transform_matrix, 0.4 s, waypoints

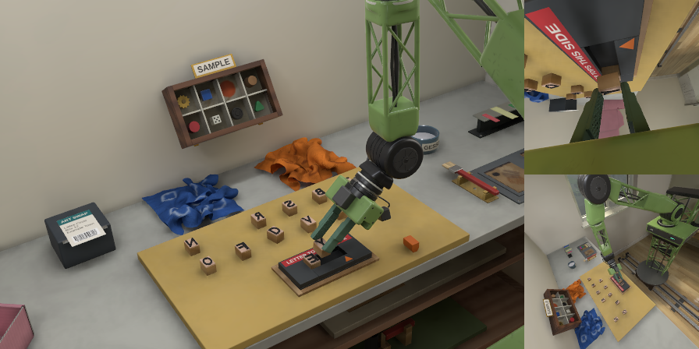R 706 61 76, 10 71 -70, -99 4 -10, 30. Base. Camera -193 701 934, 74 -43 -52, -54 -84 -7
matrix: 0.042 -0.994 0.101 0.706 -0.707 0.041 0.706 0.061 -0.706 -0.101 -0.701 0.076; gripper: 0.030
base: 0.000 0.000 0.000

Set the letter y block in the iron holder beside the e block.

matrix: 0.042 -0.994 0.101 0.706 -0.707 0.042 0.706 0.059 -0.706 -0.101 -0.701 0.064; gripper: 0.025
